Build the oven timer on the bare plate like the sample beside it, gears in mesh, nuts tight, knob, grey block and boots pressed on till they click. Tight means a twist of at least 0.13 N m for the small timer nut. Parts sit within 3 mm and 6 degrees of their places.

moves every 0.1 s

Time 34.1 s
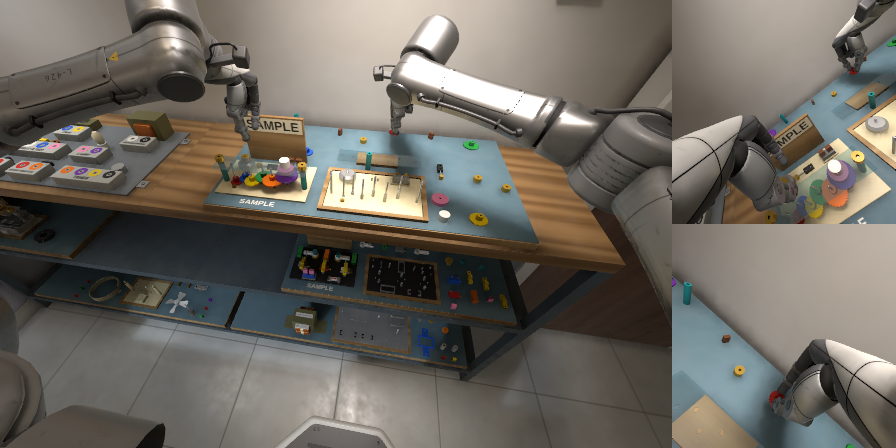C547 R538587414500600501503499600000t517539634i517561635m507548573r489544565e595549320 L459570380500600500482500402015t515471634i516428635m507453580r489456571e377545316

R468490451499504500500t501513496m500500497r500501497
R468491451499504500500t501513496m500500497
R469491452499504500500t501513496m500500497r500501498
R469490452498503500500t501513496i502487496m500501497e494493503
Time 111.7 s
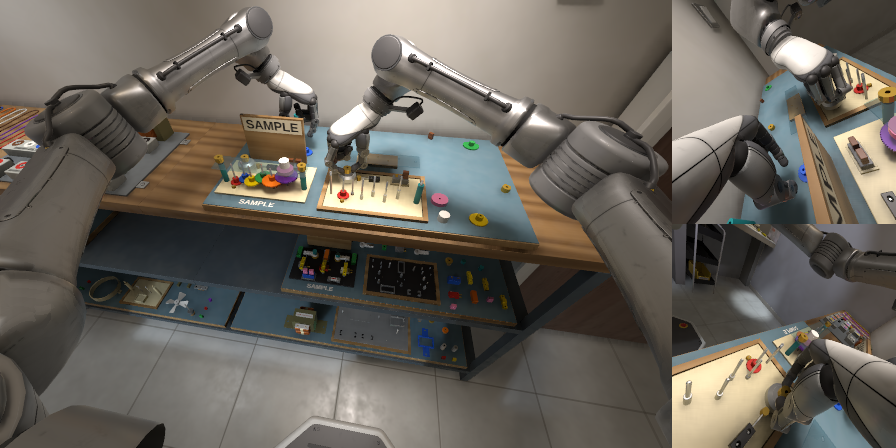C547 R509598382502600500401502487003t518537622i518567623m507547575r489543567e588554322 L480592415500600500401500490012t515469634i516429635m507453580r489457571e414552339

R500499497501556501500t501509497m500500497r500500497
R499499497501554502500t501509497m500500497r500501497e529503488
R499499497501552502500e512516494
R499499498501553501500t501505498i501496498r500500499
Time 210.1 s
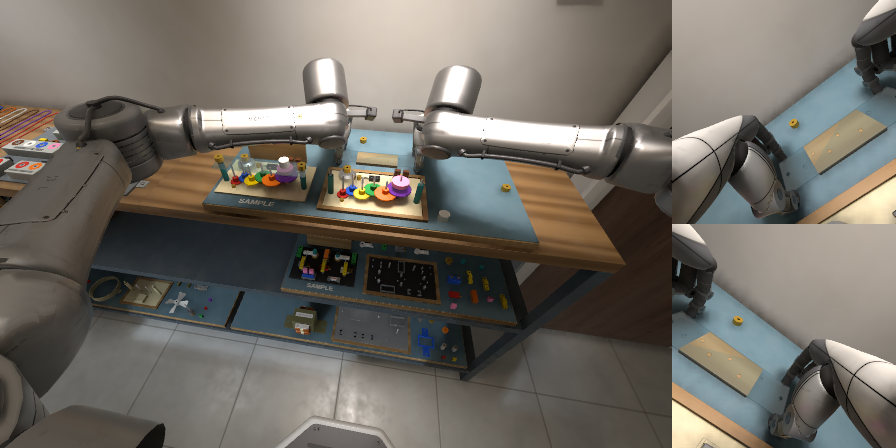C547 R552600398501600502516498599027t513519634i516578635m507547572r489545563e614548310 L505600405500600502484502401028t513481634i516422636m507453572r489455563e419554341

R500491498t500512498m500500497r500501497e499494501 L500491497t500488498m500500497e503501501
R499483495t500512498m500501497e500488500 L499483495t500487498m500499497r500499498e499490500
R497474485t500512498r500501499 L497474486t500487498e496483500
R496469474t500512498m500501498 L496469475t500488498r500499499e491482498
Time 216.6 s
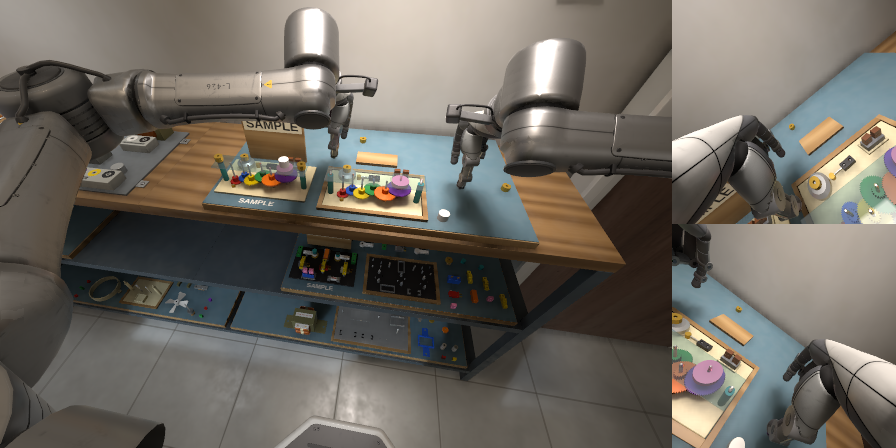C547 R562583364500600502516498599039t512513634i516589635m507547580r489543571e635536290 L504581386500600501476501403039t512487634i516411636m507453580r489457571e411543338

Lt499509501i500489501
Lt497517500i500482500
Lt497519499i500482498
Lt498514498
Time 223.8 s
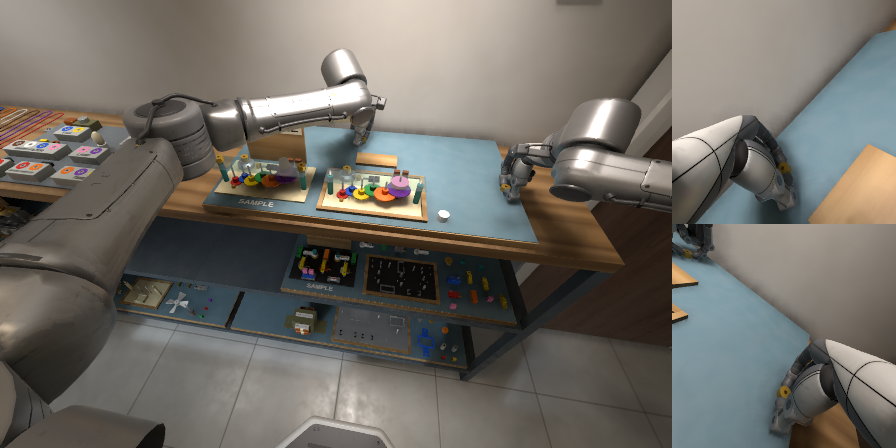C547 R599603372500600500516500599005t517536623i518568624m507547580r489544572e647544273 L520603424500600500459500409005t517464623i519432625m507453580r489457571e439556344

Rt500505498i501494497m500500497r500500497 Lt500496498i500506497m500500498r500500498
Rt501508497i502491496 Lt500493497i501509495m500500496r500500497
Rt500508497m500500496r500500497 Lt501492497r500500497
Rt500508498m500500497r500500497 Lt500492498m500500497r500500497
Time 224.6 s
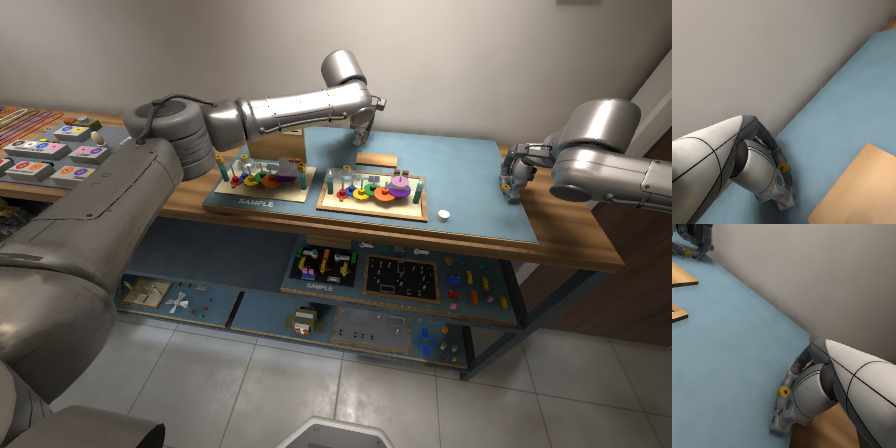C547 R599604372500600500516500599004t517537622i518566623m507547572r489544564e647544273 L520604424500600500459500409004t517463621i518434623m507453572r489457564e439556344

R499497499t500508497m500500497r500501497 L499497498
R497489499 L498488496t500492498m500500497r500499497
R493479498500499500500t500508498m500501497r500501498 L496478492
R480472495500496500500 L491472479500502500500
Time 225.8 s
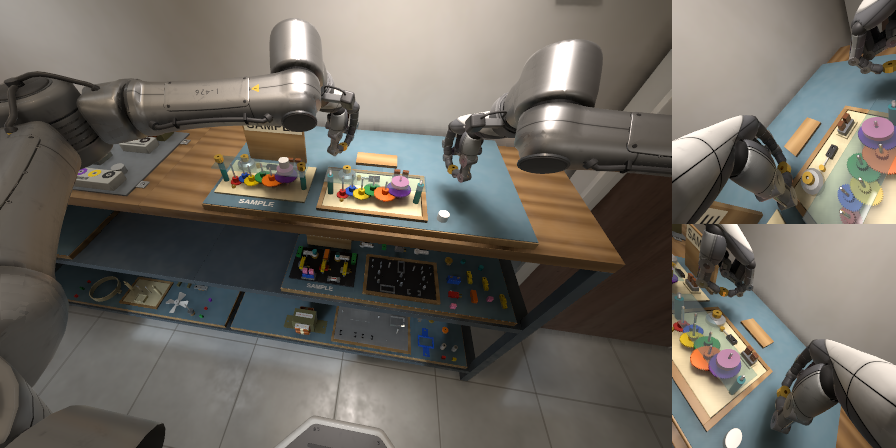C547 R558584364500600500483500599004t517537622i518567623m507549568r489547560e638535287 L504584382500600501447501415005t517463622i518433623m507451568r489454560e406545336

R454493490500490500500t500508497e482499523 L481493452499504501500t500492498
R465501492500492500500t500508497 L486501463498504500500t500492498
R478508494500494500500t500508497 L491508475t500492498
R491507497t500508498 L496508488t500492497
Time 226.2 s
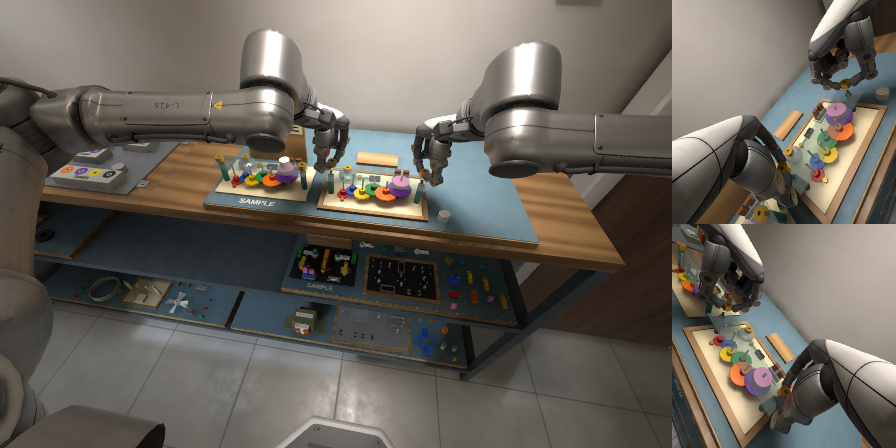C547 R545585361501600500473500596004t517537622i518567623m507549568r489547560e632536294 L499585369500600500444500417005t517463622i518433623m507451568r489454560e397545332

Rt500508498 L499503495t500492497
R501499499500500501500t500508498 Lt500492497
R500499499t500508497 Lt500492498
Rt500508497 Lt500492498
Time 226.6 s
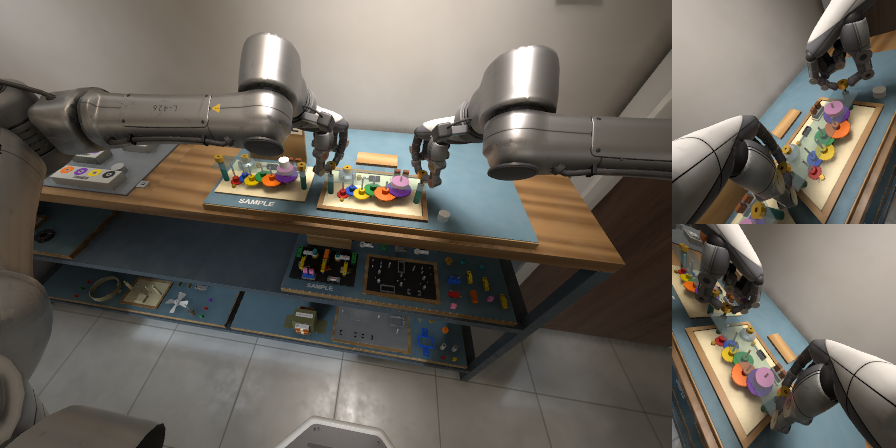C547 R545585361500600500473500596004t517537622i518567623m507549568r489547560e632537294 L499585369500600499444500417005t517463622i518433623m507451568r489454560e397545331

R501500500t500508497 L499501500t500492498
R503501500t500508498 L499502500t500492497
R502502499t500508498 L499502499t500492497
R501502499t500508498 L499502499t500492497
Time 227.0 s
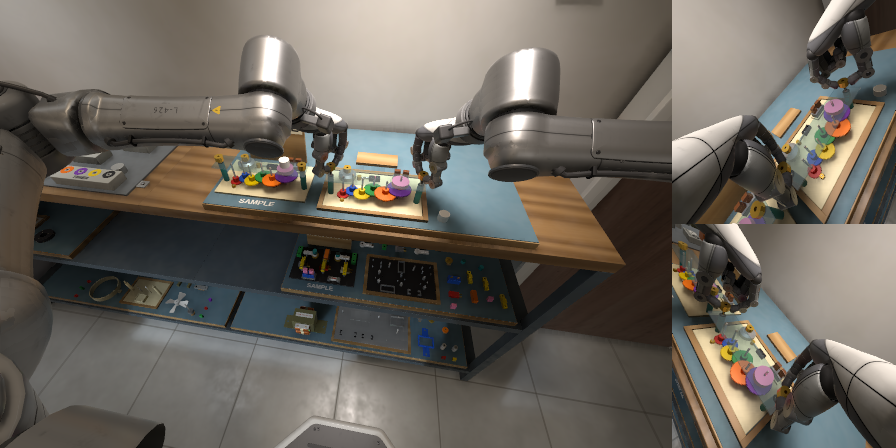C547 R546586361500600500473500596004t517537622i518567623m507549568r489547560e632537294 L498586369500600499444500417005t517463622i518433623m507451568r489454560e396545331

R500502499t500508497 L499502499t500492497
R500502499t500508497 L500502499t500492497
Rt500508497 L500501499t500492498
Rt500508497 Lt500492498
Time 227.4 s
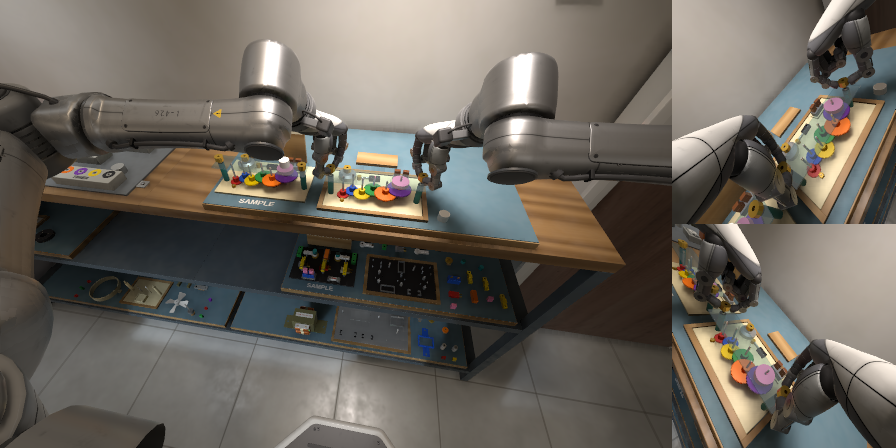C547 R546587361500600500473500596004t517537622i518567623m507549568r489547560e632538294 L498587369500600499444499417004t518463622i518433623m507451568r489454560e396546331

Rt500508498 Lt500492498
Rt500508498 Lt500492497
Rt500508498 Lt500492497
Rt500508497 Lt500492497
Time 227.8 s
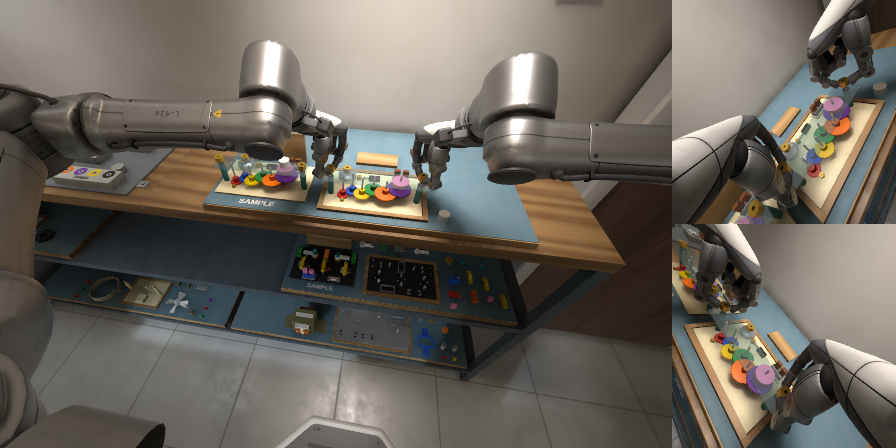C547 R546587361500600500473500596004t517537622i518567623m507549568r489547560e632538294 L498587369500600499444499417004t518463622i518433623m507451568r489454560e396546331

Rt500508497 Lt499492498
R501499499t500508497 L501499499t499492498
Rt500508497 Lt499492498
Rt500508498 Lt499492497
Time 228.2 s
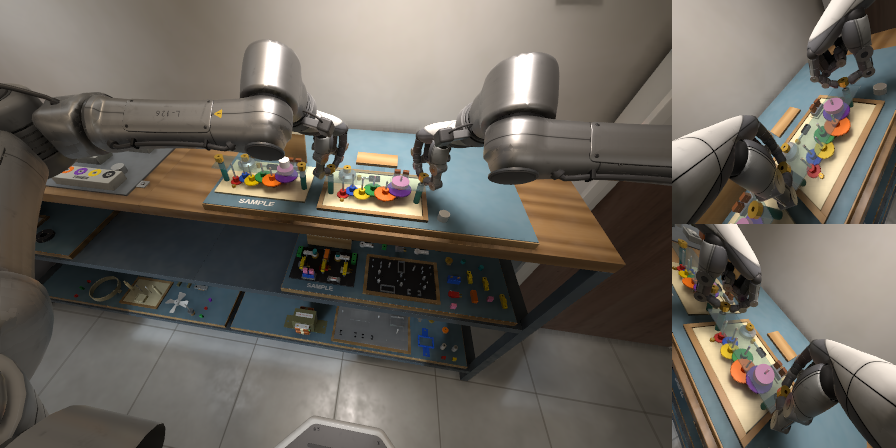C547 R546587361500600500473500596004t517537622i518567623m507549568r489547560e632538294 L499587369500600499444500417005t517463622i518433623m507451568r489454560e396546331

Rt500508498i502491497 Lt499492497
Rt500508498 Lt499492497
R499500499t499508497 L500500498t499492497
R498502498t500508497i501491496 L500501498t499492497
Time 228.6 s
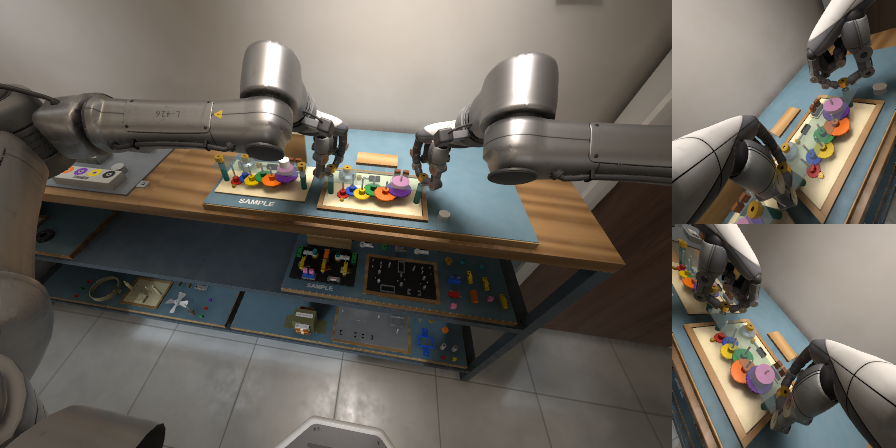C547 R546587361500600500473500596004t517537622i519566624m507549568r489547560e632538294 L499588369500600499444500417004t518463622i518433623m507451568r489454560e396546331

R498502498500512500500t500504499i500496498 L500502498501511500500t499492497
R499501498500532500500t500500501i500499500 L500501498500530500500t499492498
R498499499500535500500i500501500 L500499499500543500500t499492498
R498499499500520499500t500499500 L500499499500547500500t499492498
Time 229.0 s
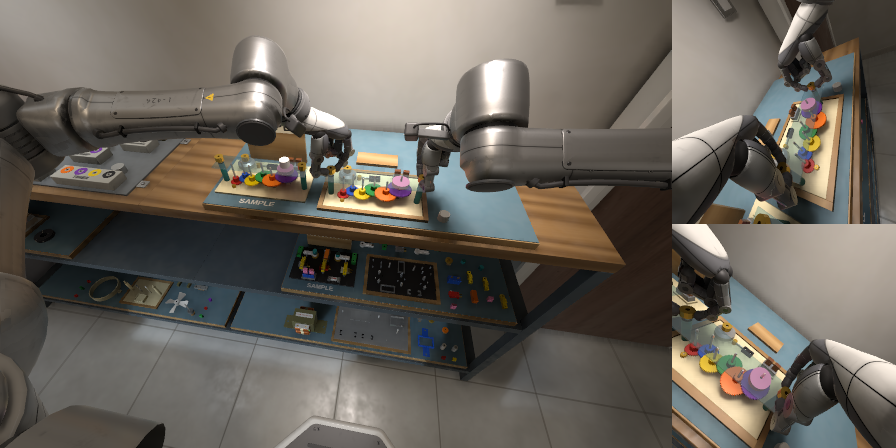C547 R545588361499600500509500600006t517535623i519568624m507549568r489547560e628539299 L499588369499600500414499450004t518463622i518433623m507451568r489454560e394545329

R500500499500494499500i500501500e502498498 L500499499500548500500t499492497
R501500499500467500500t500499499i500501500 L501499499500548499500t499492497
R502499498500449500500t499496499i500504500 L501499498500548499500t499493497
R502499498500443500500t499496499 L501499498500548500500t499492497
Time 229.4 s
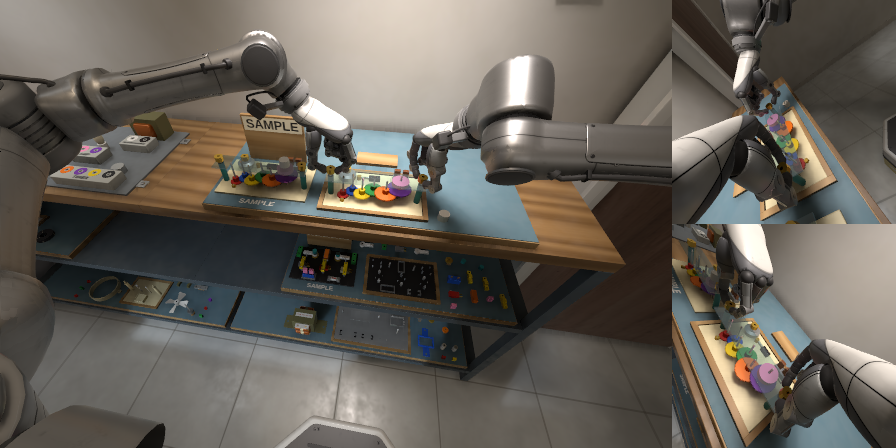C547 R545588361501600499459501591010t517533622i519570624m507549568r489547560e632538294 L499588369500600501401500517005t517463622i518433623m507451568r489454560e397545332

R501498499500444501500i500502500m500500501r500499501 L501499498500548501500t499492497
R500498500500447502500m500499505r500498504 L500499498499545501500t499492497
R500498500500449502500m500499506r500498505 L500499498499544501500t499495498i501505498
R500498500500448501500i499499500m500499506r500499506 L500499498500544501500t500499500i500501500
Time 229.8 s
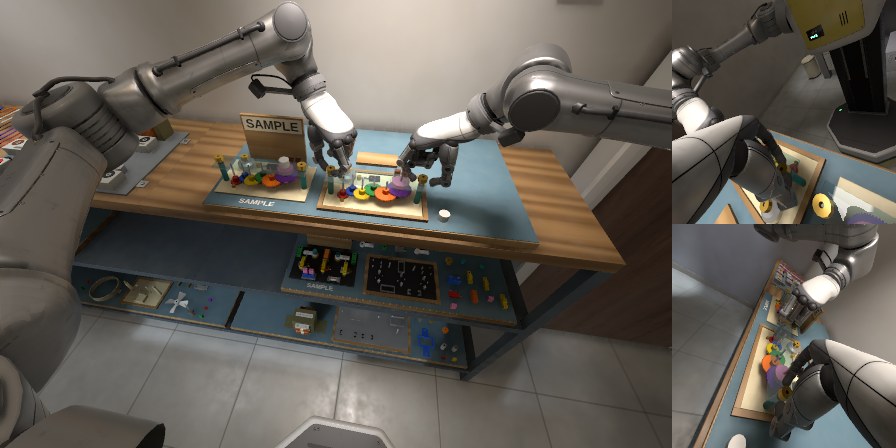C547 R546588361501600500408501538012t516531622i519571624m507548573r489544565e633536292 L499588369501600500432501574005t517464622i518434623m507451568r489454560e412549339

R499497499500446501500t500501501i499498500m500499508r500499508 L500499498500541501500t500501500i500499500e543498514
R498497498500444501500t501504501i500495500r500499506 L500499498500526501500
R498498498499443501500i501495500e460514537 L500499499501505502500i500499500
R498499498499442500500t501505500i501495500 L499500499501476502500t500500499i500498500
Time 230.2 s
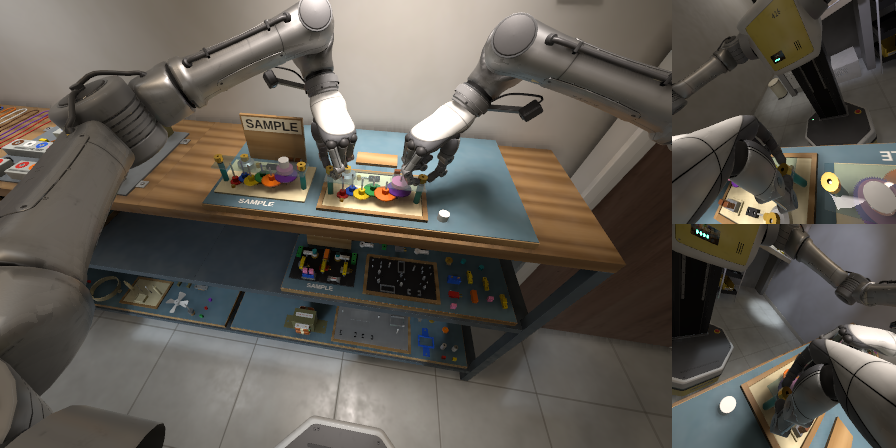C547 R545588361500600501409500459006t517534623i519567624m507547580r489543571e622543304 L499588368500600500452500588008t517466622i518433623m507451568r489454560e422548342

R498498499499447500500t501506500i500500499 L498500499500454501500t500501500i500497500
R498498499499467500500t500502499i500498499 L497499498500445500500
R498498499499493499500t500505498i500495498m500500499r500500499 L498499498500443500500t500501500e453493481
R500498498500523499500t501508497i501491497m500500496r500500497e515496490 L500499498501442500500t500502500m500501503r500501503
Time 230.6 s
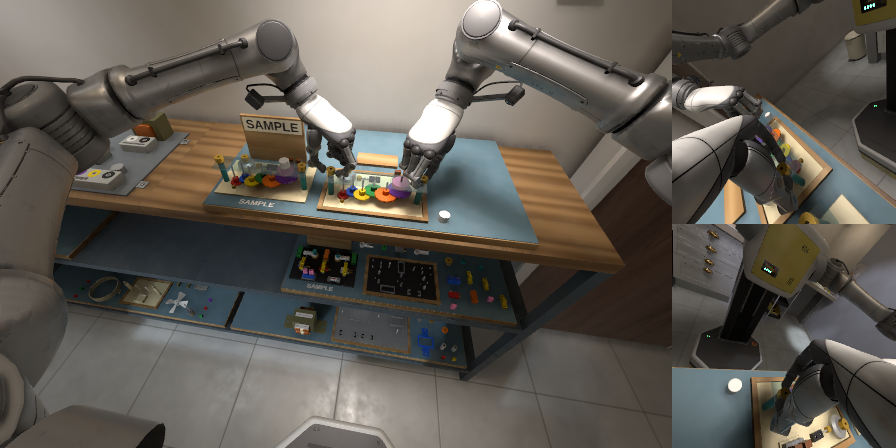C547 R545589361500600500427500432005t517535623i518566623m507547579r489543571e611545312 L499589368499600499404499528011t517467622i518430623m507451568r489454560e404547335

R501498498500545499500t501510496i502491496 L500499498501442500500m500502507r500502506
R501498498500554500500t501511497m500500496r500500497 L500498498501444499500m500502508r500503507
R501498498501555501500t501510497i501492497m500500497r500500497e538488467 L501498498501446498500t500499500i500501500m500501509r500502508
R501499498501555501500t501510497m500500497r500500497 L501499498501446499500t501496500i500504500m500500506
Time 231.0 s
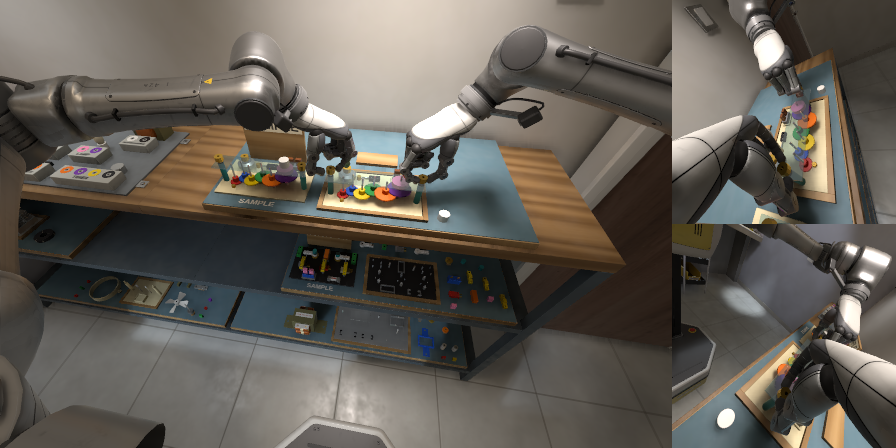C547 R545588361501600499400501502004t517536623i519565623m507547574r489543567e626541300 L499588368499600498413498450010t517468622i518430623m507454578r489457570e393542329

R501499498501555500500t501510496m500500497r500500497 L501499498501445500500
R501499499501553500500 L501499499502446500500t500496500i500505500
R500499498502550501500t501509497m500500497r500501497 L500499499502449500500t501496500i500499500
R499498498502551501500e504511497 L500498499502462500500t501496501
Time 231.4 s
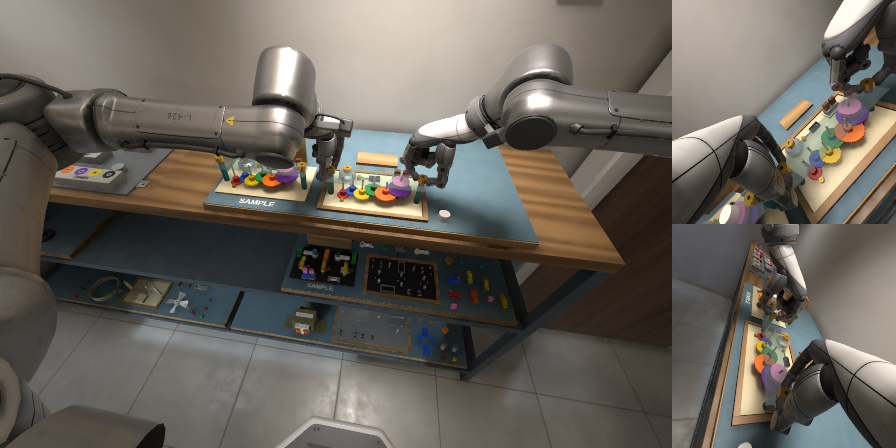C547 R546588361501600499423502564004t517536622i518566624m507547571r489544564e634534291 L499588368500600498463499407005t517464622i518432624m507453580r489457571e400544333

R499499498502554501500t501509497m500500497r500501498 Lt500499500i501504499
R499499498501557500500t500504498i501496498m500500499r500499500 L500497500501510500500t500496498i501508497m500500497r500499498
R499498498501558500500t500499500i500499500m500500502r500499502 L500498499500536500500t501492496i502510496r500500497
R499498499502543499500i500500499 L498498499500551500500t501491497i501508497m500500496r500500497
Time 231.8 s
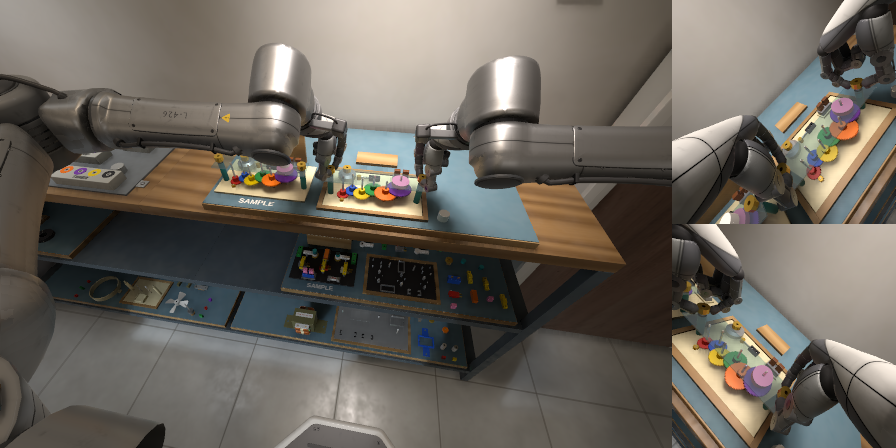C547 R545588361499600499501501600005t517535622i518567624m507547570r489543564e629538297 L499588368499600499447498415004t517464622i519434623m507453577r489456569e399544332

R499498499502520499500t500499500i500500499r500500501 L498498499501556500500t501491497i501508497m500500497r500500497e478492486
R500499498500492499500t500499500i500501500 L500498499501557499500t501492498i501509497m500500497r500500497
R501499498499466499500t500499499i500501500 L500498500500555499500t500493498m500500497r500500497
R502500499500450500500t499496500i499504500 L500498500500555499500t500493497m500500497r500500497
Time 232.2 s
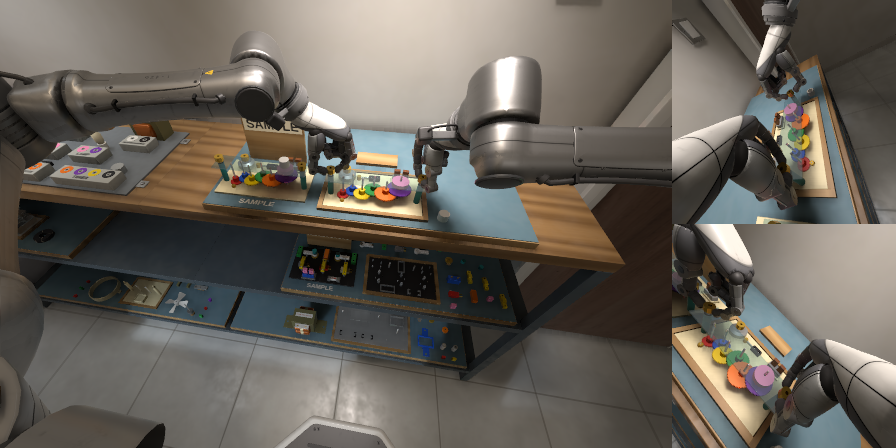C547 R545588361500600499488501599007t517534622i518569624m507547572r489543564e630539297 L499588369498600500405499470004t517463622i518433624m507453574r489456566e394541329

R502500499500444501500e519495478 L501498499500556499500
R501498500500444501500 L501498499499556499500t500492497m500500497r500499497
R500498500501447501500t500499500m500500504r500500503 L500498499499553500500
R500498500501449501500i500499500m500500506r500500505 L500498499499552500500t500494499i501505498r500500499
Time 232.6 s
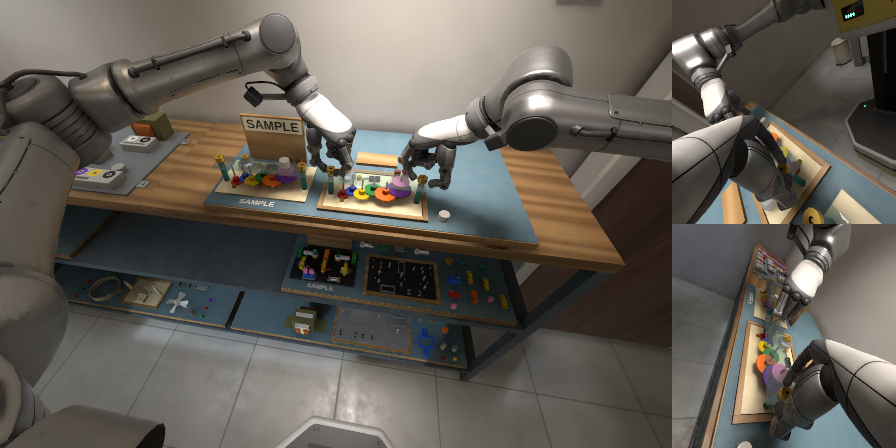C547 R546589361502600500416501554012t516531622i518572624m507547574r489543566e634536291 L499588369500600501416500555004t517464622i518434624m507453570r489455562e406546336

R500498500500448501500m500500506r500500505 L500498499500553501500t500499500i500501500m500500501r500501501
R499497499499446501500t500502500i500498500m500500505r500500504 L501498499500549501500t500501500i500499500m500500502r500501502
R499498498499443501500t501505500i501495500r500500503 L501498498500530501500
R499498498499442501500t501505500i501495500 L500499498500506501500t500501499i500499499
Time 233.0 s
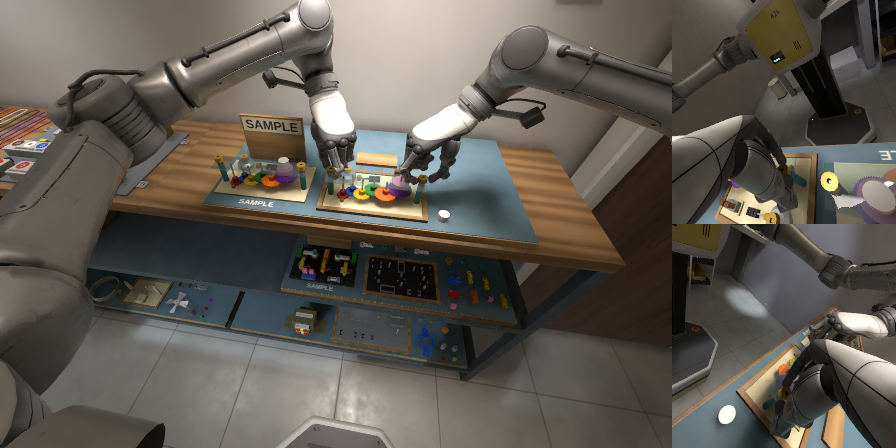C547 R546588361501600501401501489009t517533622i518569624m507547580r489543571e626541300 L499588368501600500456500590006t517466623i518433624m507453572r489457564e422548342

R497498498499442501500t501505500i501495500e453511538 L499499498500477502500i500499500e483496495
R497498499499448500500t501505500i500500499 L498499499500455501500t500503499i500496500
R498498499499468500500t500503499i500497499r500500499 L498498499500445500500
R498498498500493499500t501506497i501494497m500500497r500500497 L498499498500443499500m500500501r500500501e453491480
